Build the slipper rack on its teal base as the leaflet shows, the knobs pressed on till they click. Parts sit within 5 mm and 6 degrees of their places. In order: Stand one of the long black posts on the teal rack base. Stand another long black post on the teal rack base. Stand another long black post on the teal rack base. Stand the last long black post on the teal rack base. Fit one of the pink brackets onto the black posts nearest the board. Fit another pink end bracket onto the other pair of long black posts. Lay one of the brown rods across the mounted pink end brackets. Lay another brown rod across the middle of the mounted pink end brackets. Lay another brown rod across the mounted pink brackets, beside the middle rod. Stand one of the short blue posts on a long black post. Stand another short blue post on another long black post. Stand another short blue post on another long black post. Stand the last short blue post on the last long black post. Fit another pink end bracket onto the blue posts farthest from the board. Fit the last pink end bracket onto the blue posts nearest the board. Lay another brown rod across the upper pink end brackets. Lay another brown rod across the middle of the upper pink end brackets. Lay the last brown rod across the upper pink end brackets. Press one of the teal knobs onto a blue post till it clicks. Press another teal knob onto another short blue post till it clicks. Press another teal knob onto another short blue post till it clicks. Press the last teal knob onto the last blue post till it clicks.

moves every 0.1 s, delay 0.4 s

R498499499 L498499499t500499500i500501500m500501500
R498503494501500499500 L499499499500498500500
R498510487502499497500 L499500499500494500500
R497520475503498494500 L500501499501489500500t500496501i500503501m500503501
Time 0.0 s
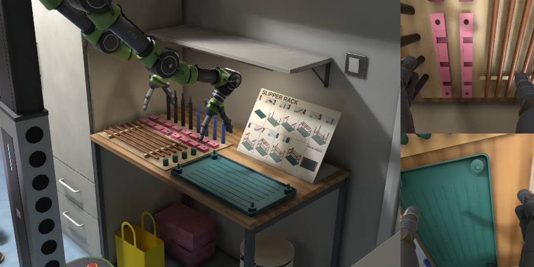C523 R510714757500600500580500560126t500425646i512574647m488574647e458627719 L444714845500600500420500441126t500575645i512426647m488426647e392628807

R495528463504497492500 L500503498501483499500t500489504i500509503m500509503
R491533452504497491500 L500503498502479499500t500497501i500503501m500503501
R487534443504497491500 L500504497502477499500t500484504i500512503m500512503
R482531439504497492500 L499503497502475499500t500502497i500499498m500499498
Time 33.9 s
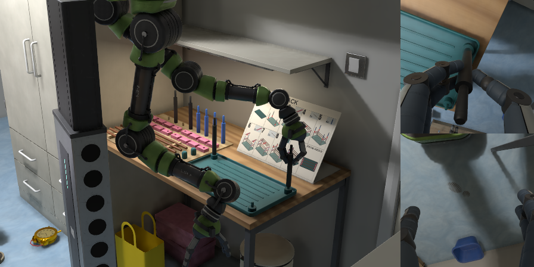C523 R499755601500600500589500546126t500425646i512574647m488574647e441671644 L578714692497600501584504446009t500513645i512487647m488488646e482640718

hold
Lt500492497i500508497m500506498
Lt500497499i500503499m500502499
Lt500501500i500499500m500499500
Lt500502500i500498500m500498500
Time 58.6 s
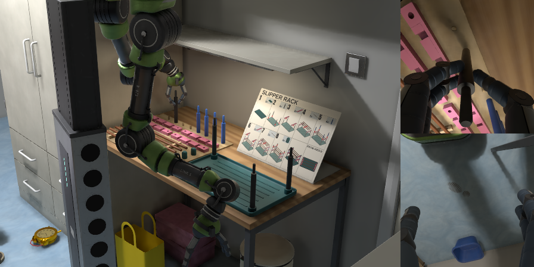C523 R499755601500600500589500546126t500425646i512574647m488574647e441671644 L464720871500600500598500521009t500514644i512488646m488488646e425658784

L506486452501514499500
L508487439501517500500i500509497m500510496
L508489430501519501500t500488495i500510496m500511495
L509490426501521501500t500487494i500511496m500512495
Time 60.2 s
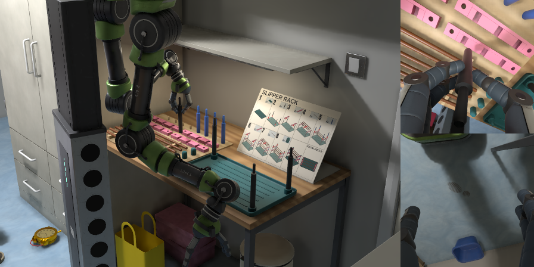C523 R499755601500600500589500546126t500425646i512574647m488574647e441671644 L472707803497600503589504455008t500513644i512488646m488488646e414674737

L498497424497521500500
L495497424497521499500
L492497425497521498500
L490497429497520497500
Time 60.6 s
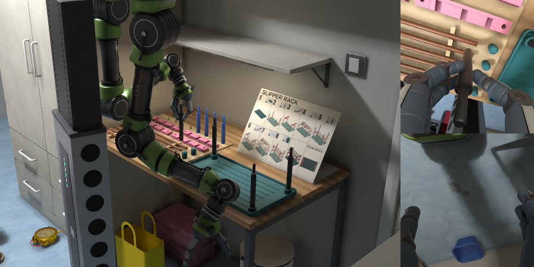C523 R499755601500600500589500546126t500425646i512574647m488574647e441671644 L474706779495600502576506436008t500513644i512488646m488488646e406673727

L489498436498518496500
L490498449498514496500
L491499463498510497500
L494499478
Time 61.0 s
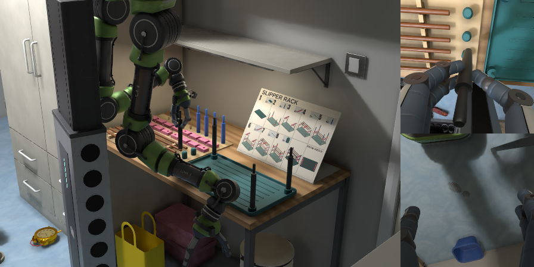C523 R499755601500600500589500546126t500425646i512574647m488574647e441671644 L473706756496600502560504420008t500513644i512488646m488488646e395672722

hold
hold
hold
hold
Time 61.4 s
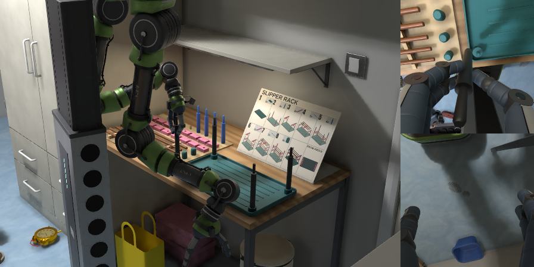C523 R499755601500600500589500546126t500425646i512574647m488574647e441671644 L470705740500600501547501412008t500513644i512488646m488488646e385669721

hold
hold
L500500500
L500501501
hold
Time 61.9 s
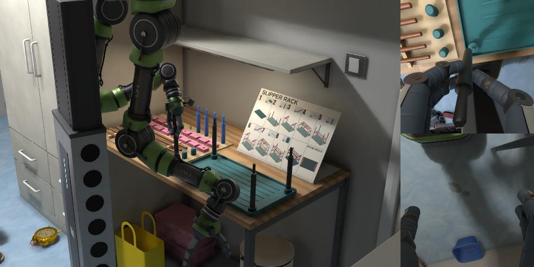C523 R499755601500600500589500546126t500425646i512574647m488574647e441671644 L470705739500600500546500411008t500513644i512488646m488488646e385669721

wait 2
L503504493502501501500
L507508486504501502500
L508512484504501503500
L506514487503500502500
L503516493
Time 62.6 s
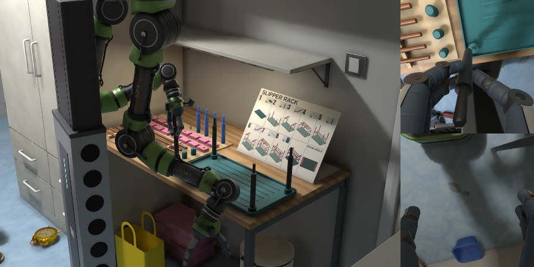C523 R499755601500600500589500546126t500425646i512574647m488574647e441671644 L470705739500600500546500411008t500513644i512488646m488488646e385669721

L501517496
L499518499
L499517500t500488495i500512495m500513495
L499513500
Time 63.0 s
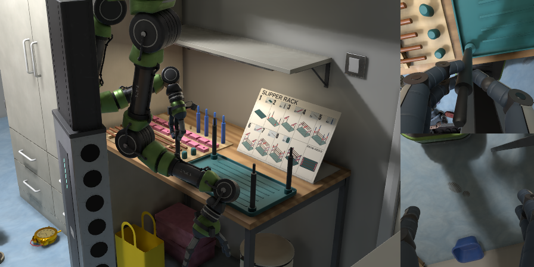C523 R499755601500600500589500546126t500425646i512574647m488574647e441671644 L472709735497600504545504411008t500513644i512488646m488488646e384669725

hold
hold
hold
hold
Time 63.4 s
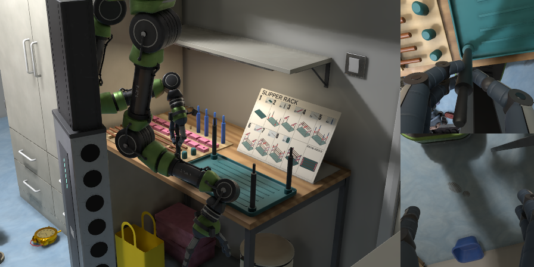C523 R499755601500600500589500546126t500425646i512574647m488574647e441671644 L472715734497600504545505411008t500513644i512488646m488488646e383669725

Lt500494498i500506498m500506498
Lt500501500i500501500m500501500
Lt500501500i500498500m500499500
Lt500502500i500497500m500497500
Lt500503500i500496500m500496500
Lt500507500i500492500m500492500
Lt500507501i500492500m500492500
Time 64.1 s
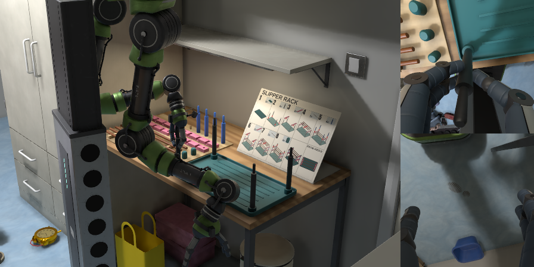C523 R499755601500600500589500546126t500425646i512574647m488574647e441671644 L472716734497600504545505411010t500515644i512488646m488487646e383669725

Li500495500m500495500
Lt500502501
hold
hold
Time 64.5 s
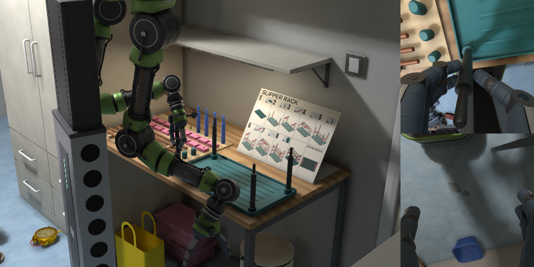C523 R499755601500600500589500546126t500425646i512574647m488574647e441671644 L472716734497600504545505411021t500519644i512482646m488482646e383669725

hold
L500488499t500502500i500498500m500498500
L500477499t500504500i500496500m500496500
L501461498
L501453498t500503500i500496500m500496500
L501452499t500502500m500498500
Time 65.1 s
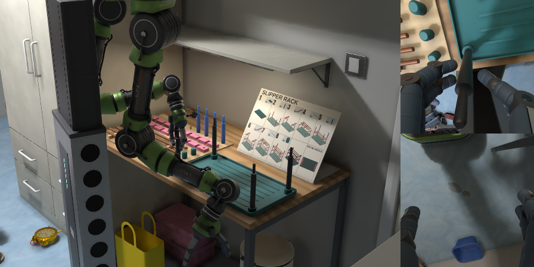C523 R499755601500600500589500546126t500425646i512574647m488574647e441671644 L472715734497600504545505411028t500523646i512478646m488478647e383669725

L502459501501501500500
L506474506502502499500t500501500m500499500
L510489513504504498500
L516504525506507496500
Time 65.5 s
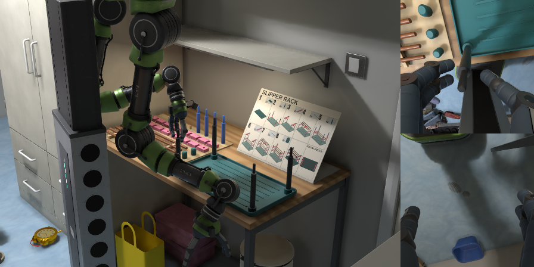C523 R499755601500600500589500546126t500425646i512574647m488574647e441671644 L473703734498600504545504411036t500527646i512474646m488474647e386670726

L520515536509510495500t500501500i500499500m500499500
L522524547511513494500
L520529555513516494500
L514533561514517494500
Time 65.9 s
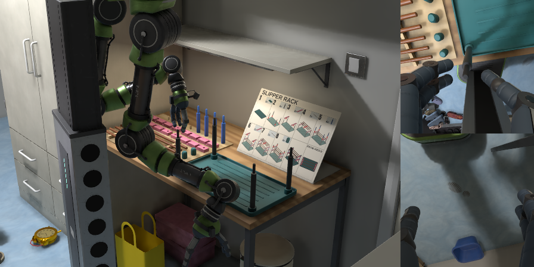C523 R499755601500600500589500546126t500425646i512574647m488574647e441671644 L475697737500600507542507410038t500528646i512473646m488473647e391671727

L507534564515518495500t500501500i500499500m500499500
L498534566515518496500
L490533566514519497500
L483531566513519498500
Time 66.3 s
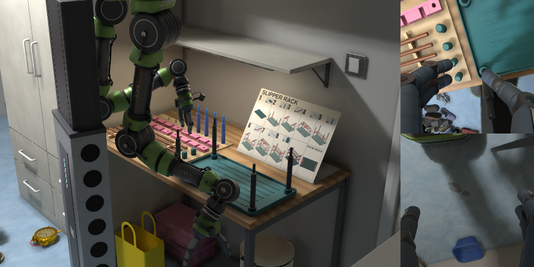C523 R499755601500600500589500546126t500425646i512574647m488574647e441671644 L482705753508598519529516406039t500529646i512473646m488472647e397672726

L477530565513518499500i500499500
L474528565512518500500
L471527565512518501500t500501500m500499500
L469524566511519502500
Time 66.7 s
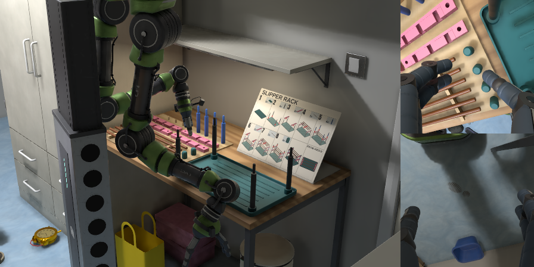C523 R499755601500600500589500546126t500425646i512574647m488574647e441671644 L481715774517594530511529405041t500529646i512472646m488472647e401673725

L467522566510519504500i500499500
L466520566509520505500
L465517566508520506500t500501500m500499500
L463514566507520507500
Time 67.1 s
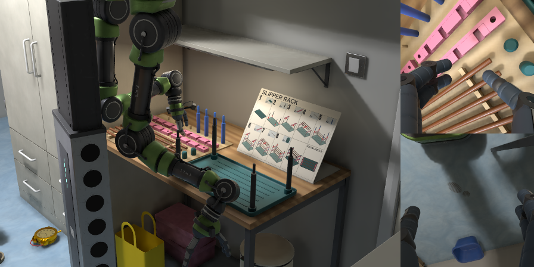C523 R499755601500600500589500546126t500425646i512574647m488574647e441671644 L473724795523590537492540409042t500530646i512471646m488471647e405673725

L462512566505520508500i500499500
L459509565503520509500
L458507565501520510500t500501500m500499500
L455505564499520511500
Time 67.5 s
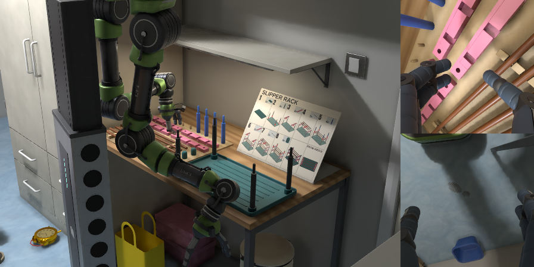C523 R499755601500600500589500546126t500425646i512574647m488574647e441671644 L463730815527588539471547416043t500531646i512470646m488470647e411674732

L454503562496519511500
L455501557494517510500
L458499551493515509500
L466498540493512508500
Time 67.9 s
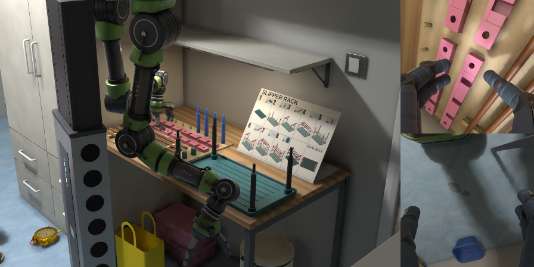C523 R499755601500600500589500546126t500425646i512574647m488574647e441671644 L450733835527590535449544426045t500532646i512470646m488470647e416673747

L474497529495509506500
L484497516497506504500
hold
hold
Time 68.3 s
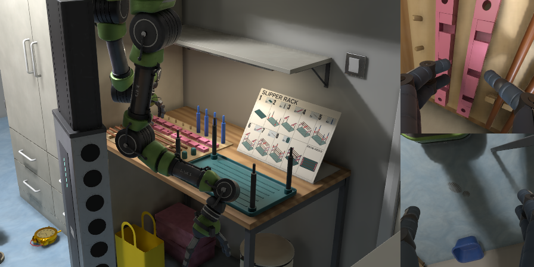C523 R499755601500600500589500546126t500425646i512574647m488574647e441671644 L437734852524594524433534434045t500532646i512470646m488470647e418667766

hold
hold
hold
hold
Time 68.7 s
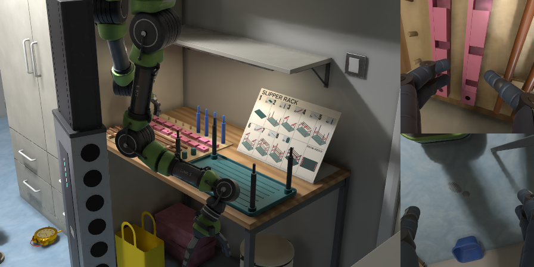C523 R499755601500600500589500546126t500425646i512574647m488574647e441671644 L433733856522596520429529436045t500532646i512470646m488470647e418665771

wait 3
L500503499498500502500t500499500m500501500
L501507500496500504500
L502513500493499507500t500495499i500503500m500503500
L502517501492499508500t500499500i500500501m500501500
L502518501492499509500i500501500
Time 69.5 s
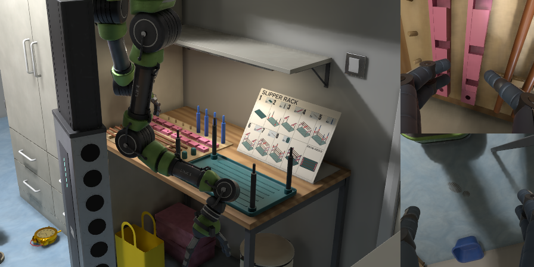C523 R499755601500600500589500546126t500425646i512574647m488574647e441671644 L433733856521596520429529436045t500532646i512470646m488470647e419665772

L501516501493500508500t500497500i500504500m500504500
L501514500494500507500t500495500i500506500m500505500
L501511499495500505500m500505500
L500507499497500504500t500495500i500505500m500505500
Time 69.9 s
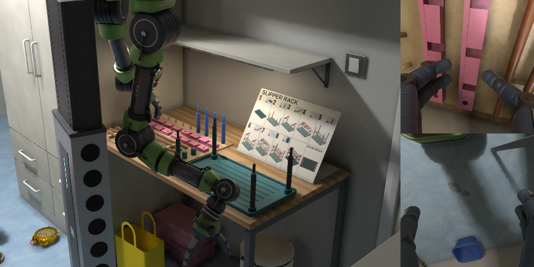C523 R499755601500600500589500546126t500425646i512574647m488574647e441671644 L434738856514598512427518434042t500529645i512470647m488471647e421661779

Lt500495500i500506500m500505500
Lt500495500m500505500
Lt500499500i500501500m500501500
Lt500493497i500505498m500505498
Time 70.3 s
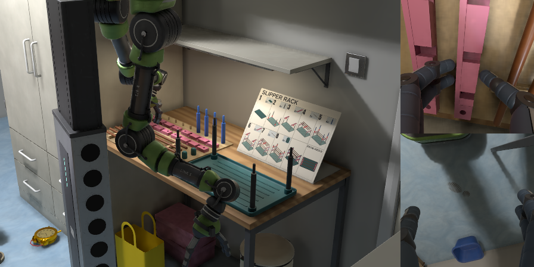C523 R499755601500600500589500546126t500425646i512574647m488574647e441671644 L434743857507600506426510433031t500524645i512476647m488476647e424656786

Lt500486494i500511496m500511496
Lt500481492i500515495m500515495
Li500515495
L500498499500500499500m500515495
L500492499502500497500
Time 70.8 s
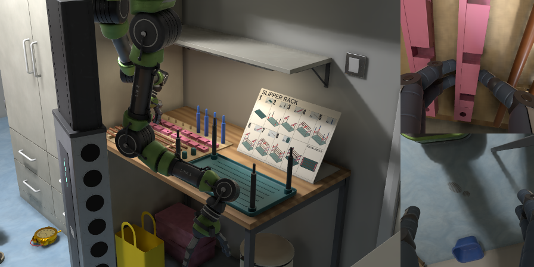C523 R499755601500600500589500546126t500425646i512574647m488574647e441671644 L434743856506600506426508433026t500521645i512479647m488479646e424656786

L500486499504500495500
L500481497507499493500
L501480495508498491500
L506482491509495490500
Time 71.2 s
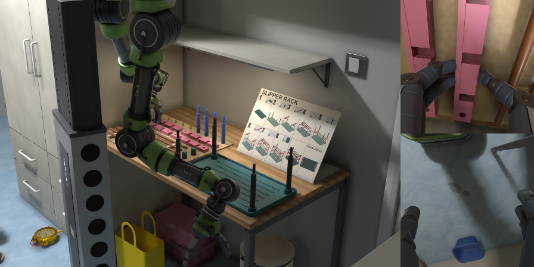C523 R499755601500600500589500546126t500425646i512574647m488574647e441671644 L434743857507600506426509433025t500521644i512479647m488479646e424656786

L511486488509492489500
L517488482510488488500
L521489477510485486500
L525488470509483485500
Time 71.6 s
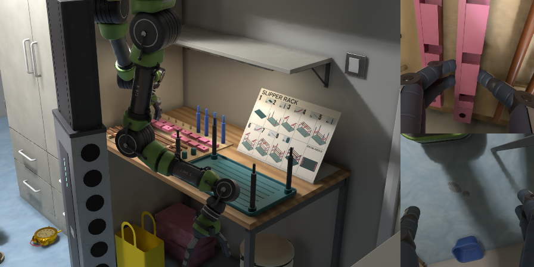C523 R499755601500600500589500546126t500425646i512574647m488574647e441671644 L435737856515598514429520433025t500521644i512479647m488479646e421662777

L528487465508482485500
L531485459506481485500
L533485454504480486500
L535484448501479487500
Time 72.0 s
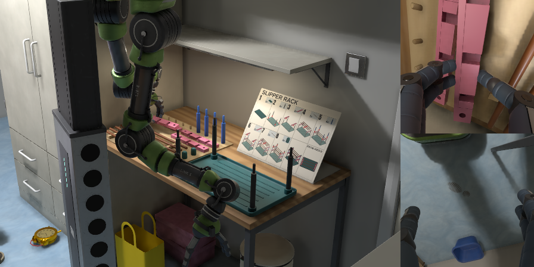C523 R499755601500600500589500546126t500425646i512574647m488574647e441671644 L441734850525593527443537427025t500521644i512479647m488479646e419668764

L536483444499478488500
L536483440497478490500
L536482438495479492500
L535480437494479494500
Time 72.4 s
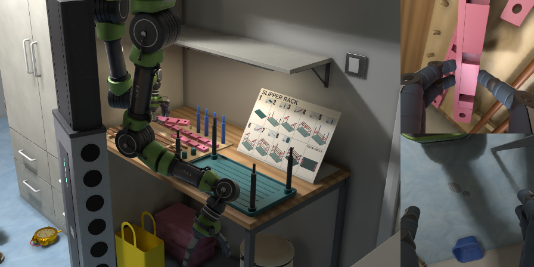C523 R499755601500600500589500546126t500425646i512574647m488574647e441671644 L452729838531587538466548419025t500521644i512479647m488479646e416672748

L535478438493480495500
L534476439492480495500
L533473440491480496500
L532470441490480497500
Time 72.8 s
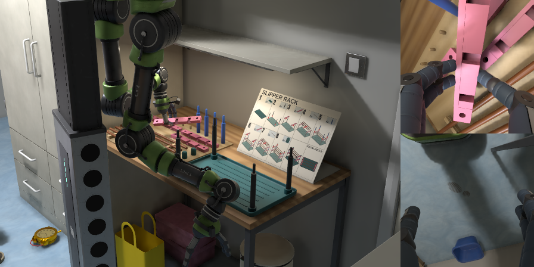C523 R499755601500600500589500546126t500425646i512574647m488574647e441671644 L463724819529586543490547412025t500521644i512479647m488479646e412674733

L532468442489480498500
L531465443488480498500
L530463444488480499500
L529461444487480500500
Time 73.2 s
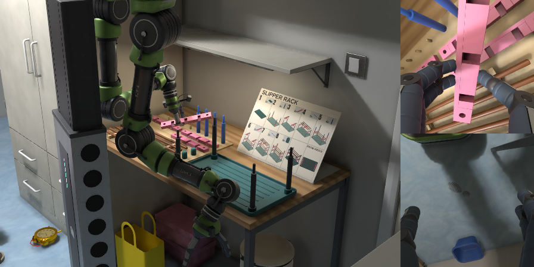C523 R499755601500600500589500546126t500425646i512574647m488574647e441671644 L474716801523588541512539409025t500521644i512479647m488479646e407673726

L528460444487480501500
L526462443487480502500
L524464441486479503500
L520470437486479505500
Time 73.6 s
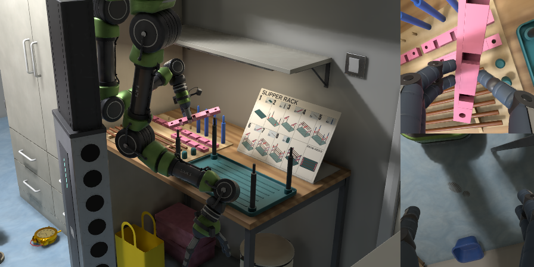C523 R499755601500600500589500546126t500425646i512574647m488574647e441671644 L483705783516593534532528409025t500521644i512479647m488479646e405673727

L515476435486480506500t500484494i500516494
L508485436487482506500
L502493441488485506500
L498499453490488505500
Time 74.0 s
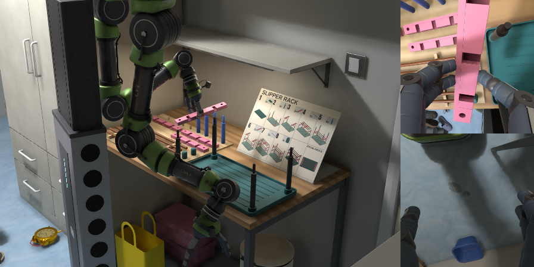C523 R499755601500600500589500546126t500425646i512574647m488574647e441671644 L491694765506597524551517416025t500521644i512479647m488479646e409674731

L496502466492492504500
L497503480
hold
L498501496
